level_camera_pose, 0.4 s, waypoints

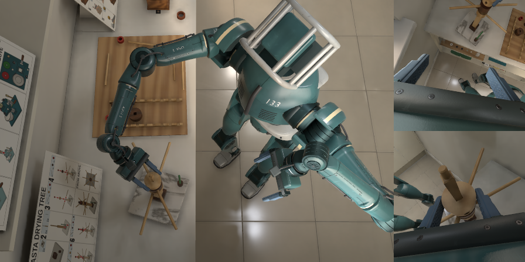R -145 1329 320, 64 64 -43, -56 0 -83, 59. L 209 1140 278, -52 85 -9, -15 1 99, 110. Base. Camera 1614, 1 94 35, 100 -1 0
R464832330564564457444500417059 L552785320448585491485501599110 B500500500

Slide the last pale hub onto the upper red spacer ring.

R464833330563564457443500418074 L552785320448585491484501599110
